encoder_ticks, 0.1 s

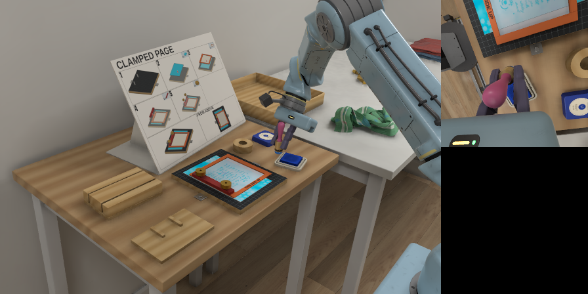R joints 11 51 -30 89 26 86 7, 569 -195 881, 4 47 -88, 100 -8 0, 19. Torso joints 495. Camera 44 682 1383, 56 -69 -46, -76 -65 5
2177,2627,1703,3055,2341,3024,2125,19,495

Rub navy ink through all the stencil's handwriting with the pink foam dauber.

2115,2606,1708,3097,2362,2984,2150,0,494
